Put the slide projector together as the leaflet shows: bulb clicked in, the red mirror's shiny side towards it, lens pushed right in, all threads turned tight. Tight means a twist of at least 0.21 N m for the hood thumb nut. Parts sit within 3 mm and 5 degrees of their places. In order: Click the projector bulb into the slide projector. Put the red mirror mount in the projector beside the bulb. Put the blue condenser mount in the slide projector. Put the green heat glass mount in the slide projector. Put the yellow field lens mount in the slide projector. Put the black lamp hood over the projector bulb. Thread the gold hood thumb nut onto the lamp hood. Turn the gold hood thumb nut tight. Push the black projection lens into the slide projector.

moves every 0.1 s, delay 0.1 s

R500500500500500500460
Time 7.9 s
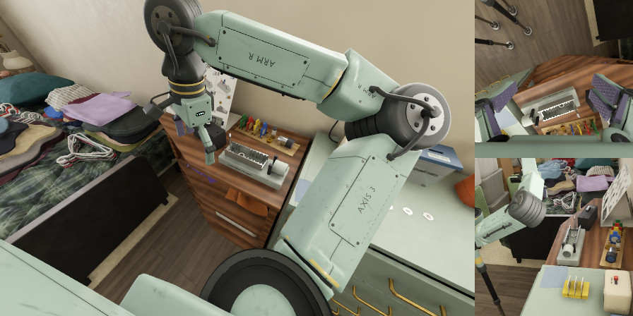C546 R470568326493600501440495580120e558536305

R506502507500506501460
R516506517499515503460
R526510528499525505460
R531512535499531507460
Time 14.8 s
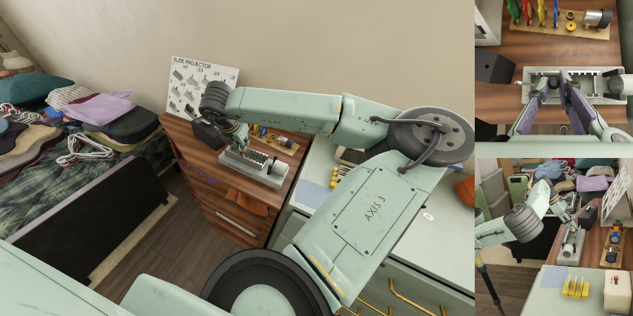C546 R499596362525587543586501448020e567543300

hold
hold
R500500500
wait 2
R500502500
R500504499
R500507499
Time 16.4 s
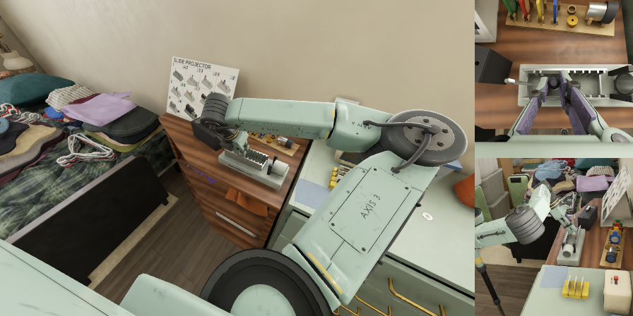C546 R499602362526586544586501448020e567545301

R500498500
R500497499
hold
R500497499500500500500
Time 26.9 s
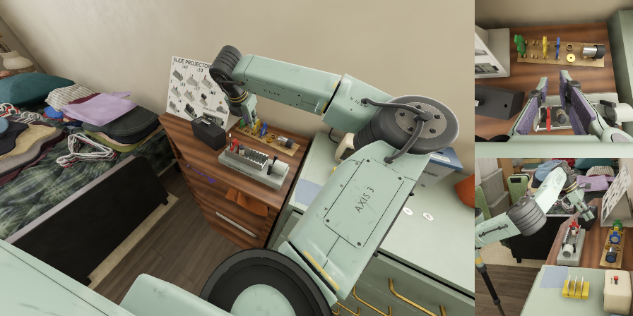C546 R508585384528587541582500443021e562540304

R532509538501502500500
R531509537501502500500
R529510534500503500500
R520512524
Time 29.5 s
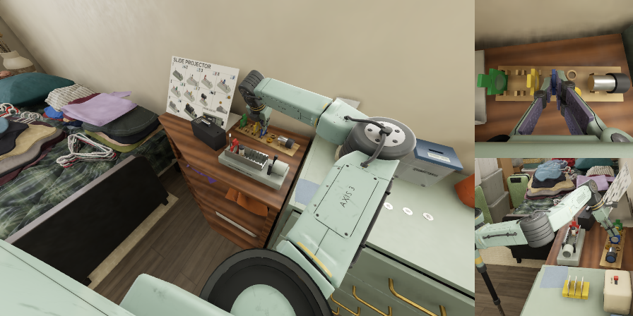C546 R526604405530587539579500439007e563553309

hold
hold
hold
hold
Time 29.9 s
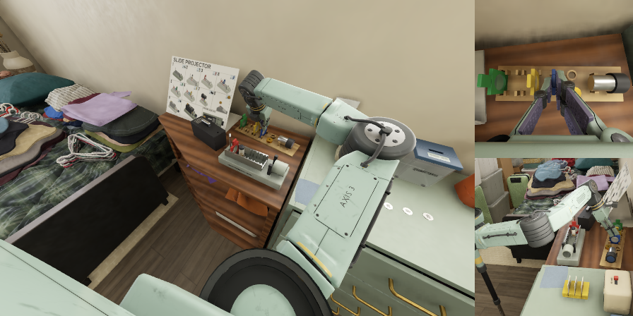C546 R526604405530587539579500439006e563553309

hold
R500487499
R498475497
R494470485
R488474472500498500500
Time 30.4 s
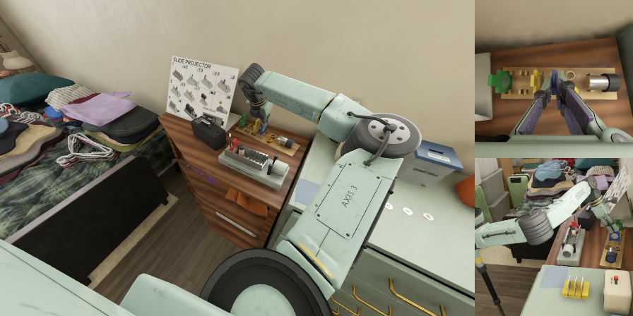C546 R526598404530587539579500439006e563551309

R484478461500497500500
R482481455499497500500
R481484454499497500500e510490482
R480485453499497500500
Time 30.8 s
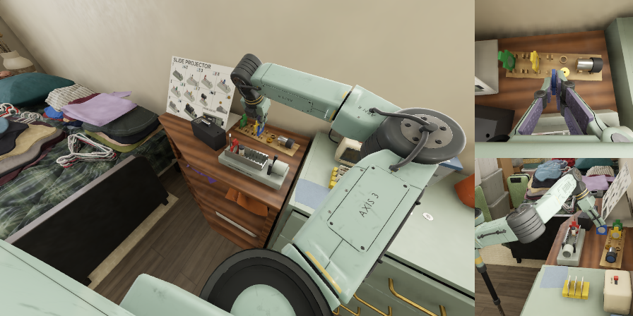C546 R519589388529586541582500442006e566544301

R480485451499497500500
R480485452499497500500
R480489453499497500500
R482494457499497500500
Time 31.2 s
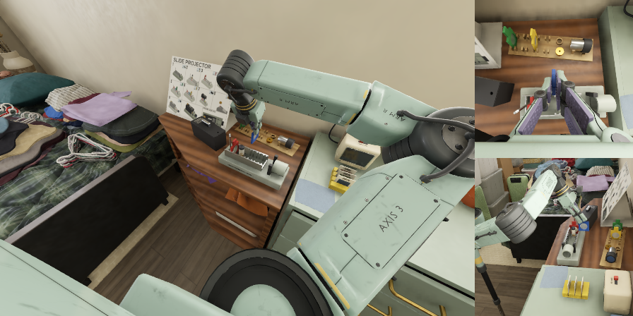C546 R511583368527586543584501446006e570540294

R488506471
R494515485499499501500
R497515494
R499507498
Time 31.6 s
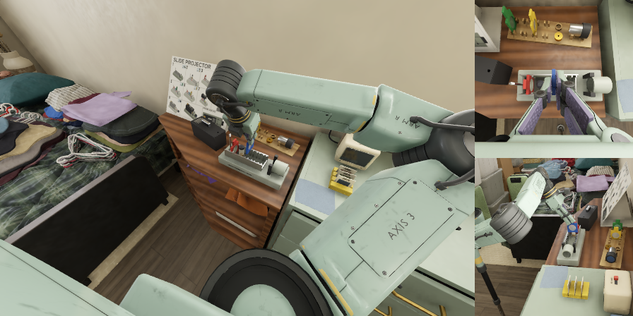C546 R506586357525587543586500448006e571538290

hold
R500501499
hold
R500500500
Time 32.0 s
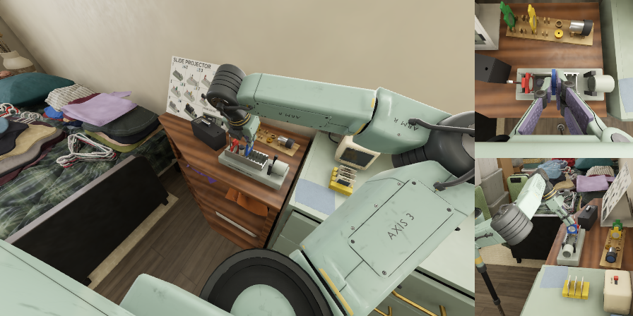C546 R506587357525587543586501448006e571539291

hold
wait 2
R500502500500500499500
R500504500
R500507500
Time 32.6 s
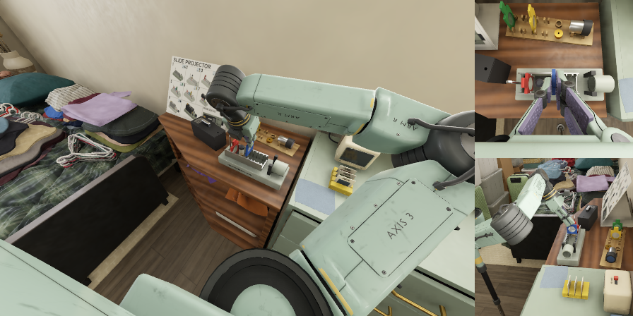C546 R506587357526587543586500448006e571539291

R500509500
R499512500
R499515500
R500516500
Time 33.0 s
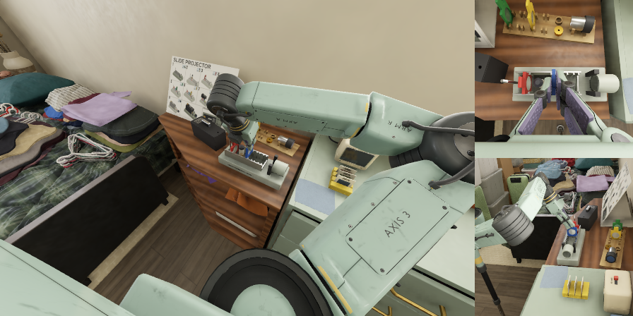C546 R506591357526587542586500448006e571540291

R500516500
R500511500
R500506500
hold
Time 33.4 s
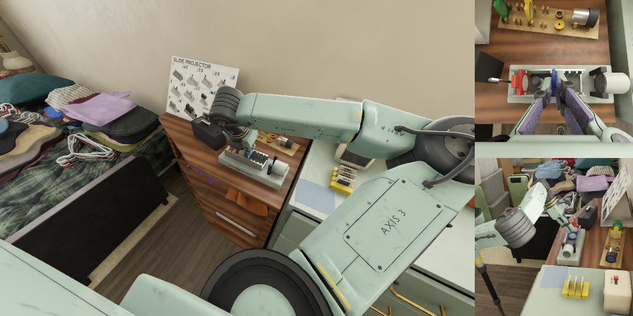C546 R506597357526587543586500448006e572542292

hold
hold
R500501500499500500510
R500501500499500500507
hold
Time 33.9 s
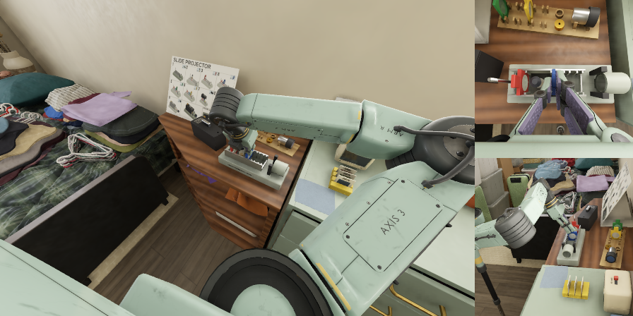C546 R506597357526587542586499448008e572542293

hold
hold
hold
R500486500
R500473503500500500507e497493498
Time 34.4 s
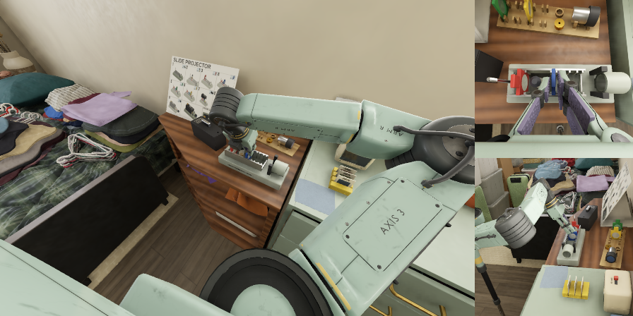C546 R506597357526587542586499448013e572542293

R499470517501501500500e493493505
R498478533501502500500
R498488546500503500500
R497496552500503500500
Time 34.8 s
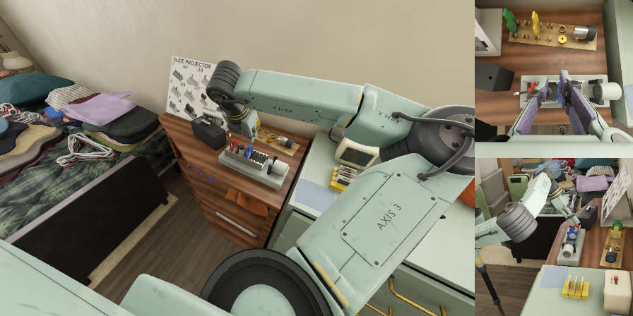C546 R505586366526587542585500447020e569539295

R497499555501502500500e479513533
R497500556502502499500e479521535
R497501555501503499500e476517532
R497501555501503500500
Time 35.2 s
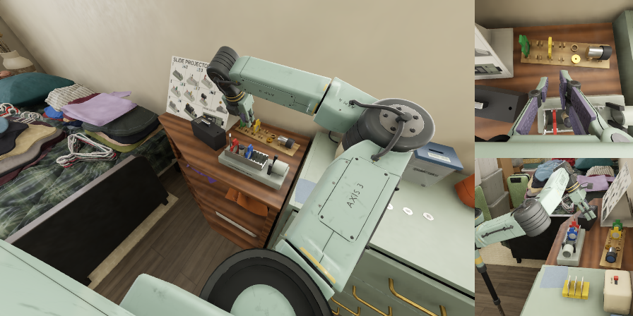C546 R504585388528587541583499444020e560543308

R497500555502502500500
R497501555502502500500
R497504553502502499500
R497509548502502499500
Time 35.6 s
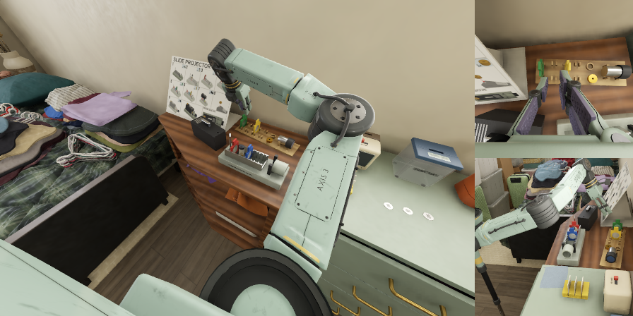C546 R503586411530587539580500440020e547546319

R498515534
R499520518
R500515507
R500508502501500500500
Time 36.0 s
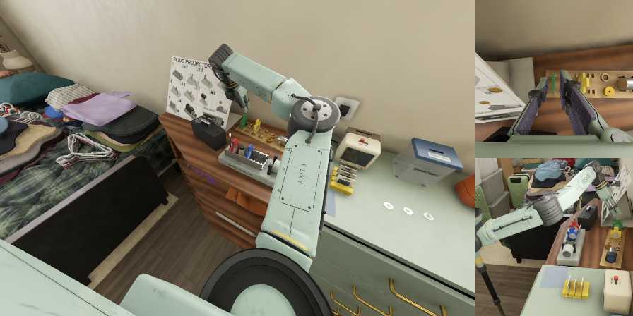C546 R502592423531586540579500439020e537551326

hold
R500501500
hold
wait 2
R500508500
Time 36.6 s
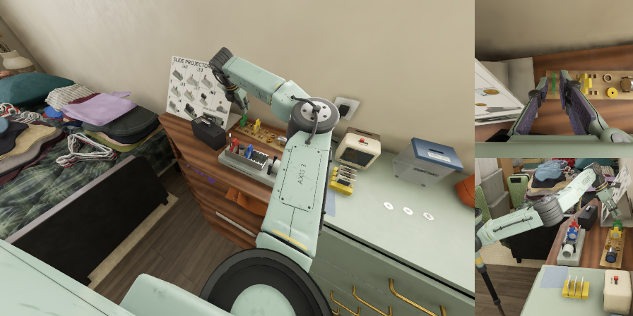C546 R502593423531586540579500439020e537552327

R500516500
R501520500
R501519501
R500517500
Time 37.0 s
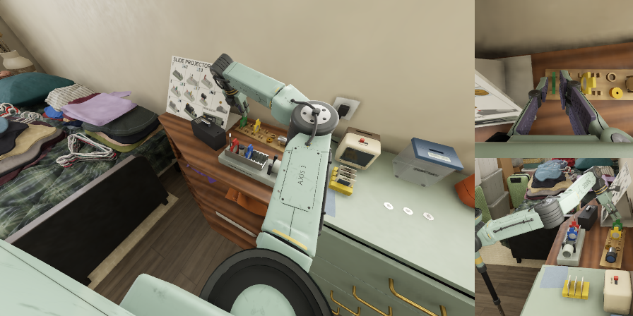C546 R502598423531586540579500439020e538554327

R500516500
R500509500
R500503500
hold
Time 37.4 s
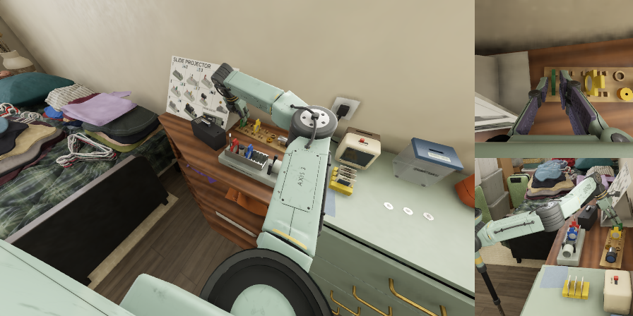C546 R502604423531586540579500439020e539557327

R500500500500500500480
hold
hold
hold
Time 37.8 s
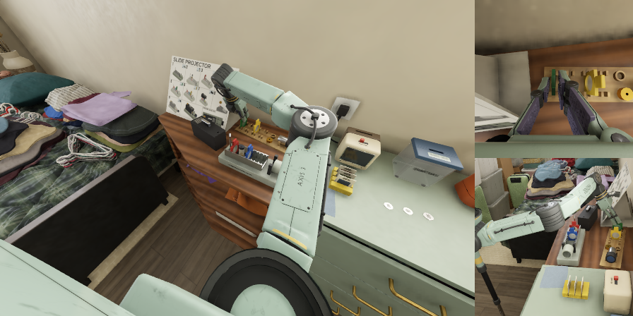C546 R502604423531586540579500439012e539557327

hold
hold
hold
hold
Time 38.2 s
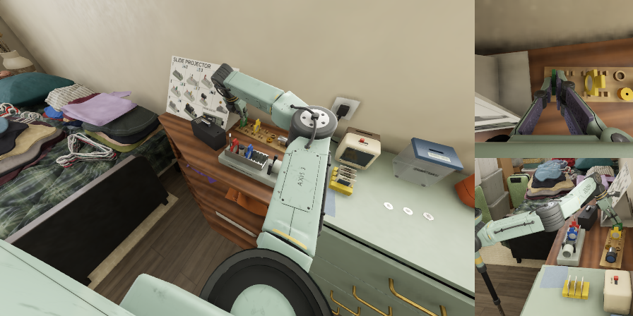C546 R502604423531586540579500439006e539557327

hold
hold
R500487500
R500475497
R502468484
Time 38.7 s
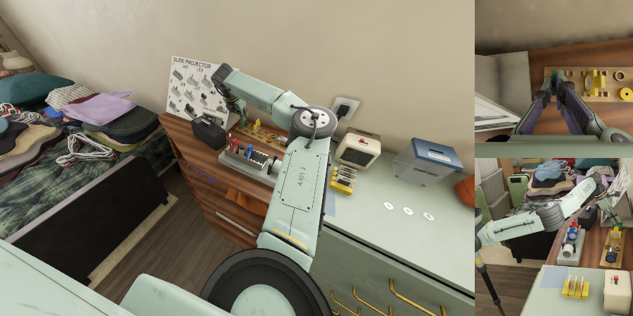C546 R502603423531586540579500439006e539556327

R504470470500499500500
R506474458500498500500
R507479452499498500500
R507481450499498500500
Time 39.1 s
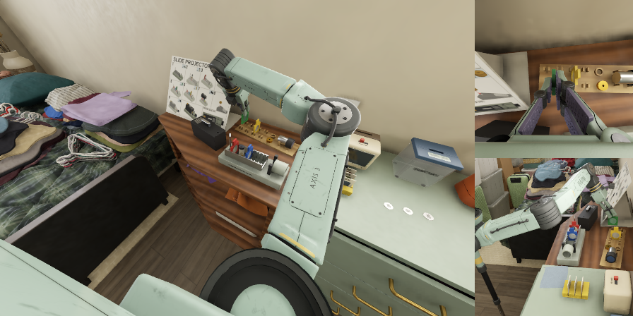C546 R504590412530586542580501440006e546549321

R507481450499498500500
R507481449498498500500e527491473
R507481449498498500500
R507481449499498500500
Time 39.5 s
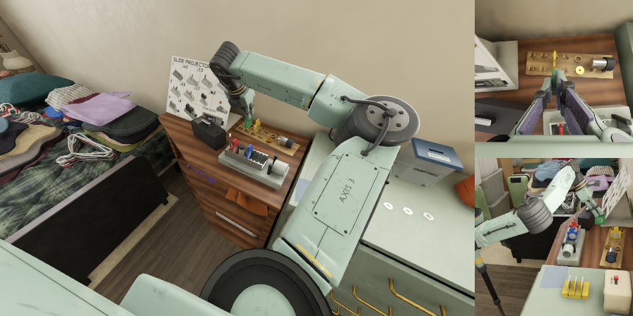C546 R507582392529586543582501443006e558543309

R507481449499498500500
R507482450499498500500
R507485451498498500500
R506495454498498500500
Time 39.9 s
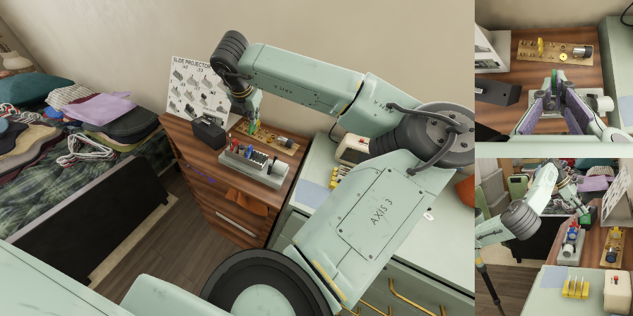C546 R509574371527586544584501446006e568539296

R506508460499498500500
R504521472
R502529484
R501529494e506514501
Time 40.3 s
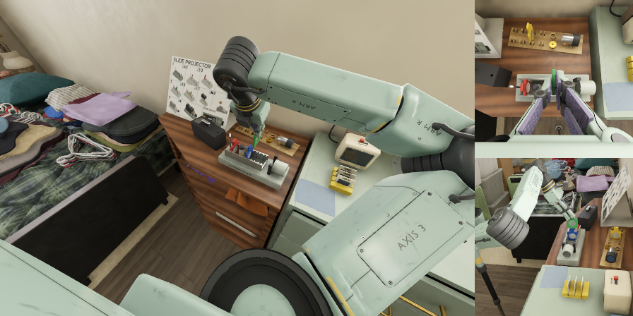C546 R512576355526586544586500449006e575541287

R500523498
R500513500
R500507500
R500502500
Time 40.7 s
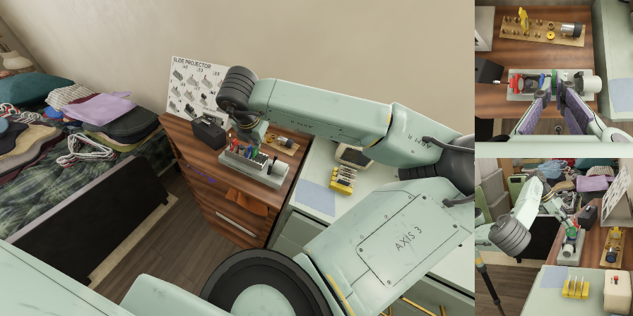C546 R512586353526586544586500448006e576545287

hold
hold
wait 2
R500502500
R500504499
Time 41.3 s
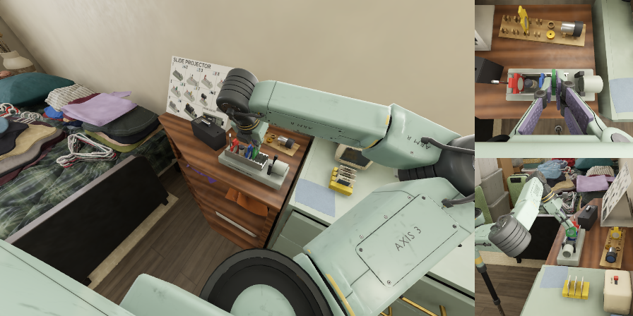C546 R512586353526586544586500448006e577545287

R500507499
R500509500
R500512500
R500515500
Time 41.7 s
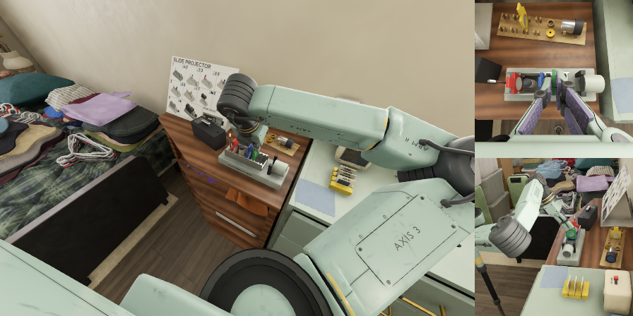C546 R512590353526586544586500448006e577547287

R500516500
R500515500
R500511500
R500506500
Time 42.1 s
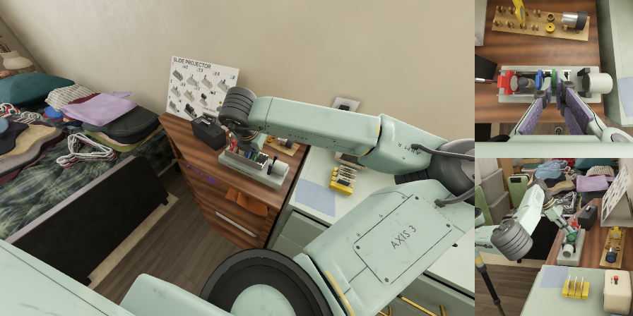C546 R512595353526586544586500448006e578549288

R500502500
hold
hold
R500500500500500500510
R500500500500500500507
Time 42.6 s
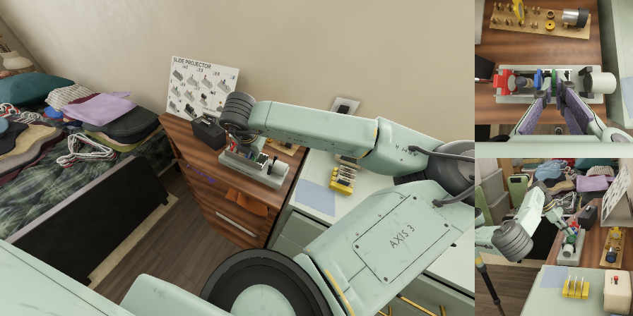C546 R512597353526586544586500448006e578549288

hold
hold
hold
hold
R500486500
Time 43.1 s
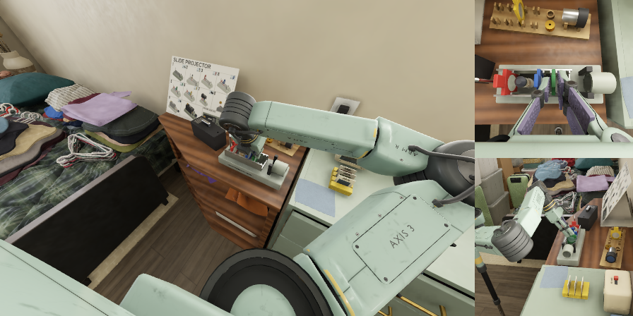C546 R512597353526586544586500448013e578549288

R500472503500500500507
R502470518500501500500
R504478535499502500500
R505490549499503500500
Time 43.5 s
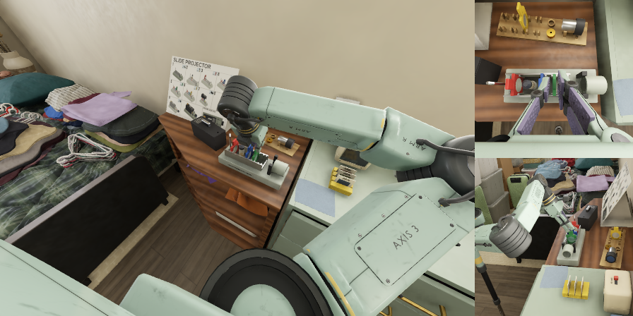C546 R512588356526586544585500448017e576546288

R506496555500503500500e483502527
R506500556501503500500
R507500558501503500500
R506500557501503500500
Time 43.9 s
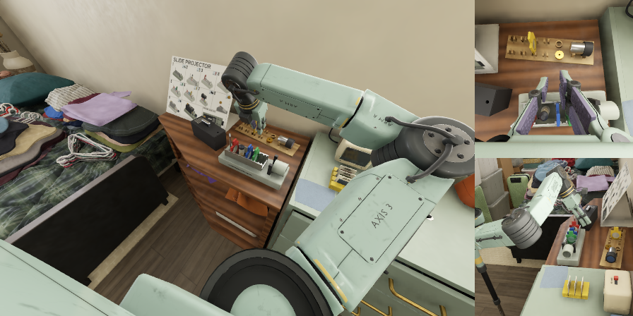C546 R515586377528587541583500444020e569545299

R506500556501503500500
R506504555501503500500
R506508552501503500500
R504515535
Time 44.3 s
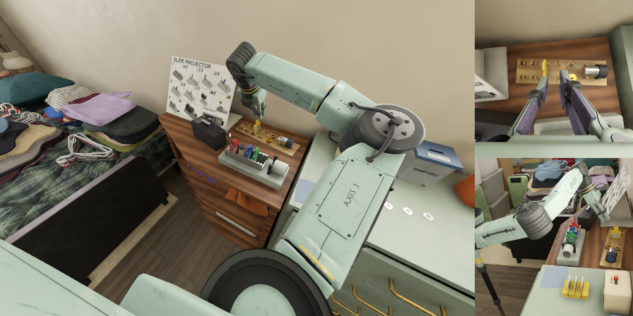C546 R517586401529587539580500440020e559547311

R502519519
R501516507
R500508503
R499503501
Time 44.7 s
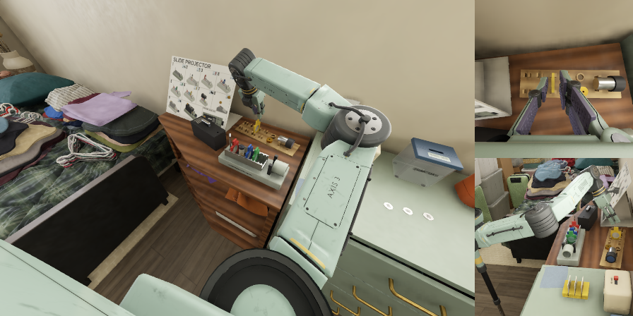C546 R518592411530587539579500439020e554551316

hold
R500501500
hold
hold
